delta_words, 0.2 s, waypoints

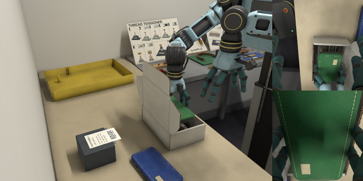R 133 503 831, -1 100 0, 92 0 40, 92, tips 19 -54 132, 19 54 132, -19 54 132, -19 -54 132. L 265 349 670, 0 100 0, -90 0 -43, 112, tips 19 66 131, 19 -66 131, -19 -66 131, -19 66 131. Base. Camera 607, -1 45 89, 100 3 0

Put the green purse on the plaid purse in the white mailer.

R left 3 down 37 near 1 close 15t500525502i500462499m500462499r500538499 L right 0 B500500500
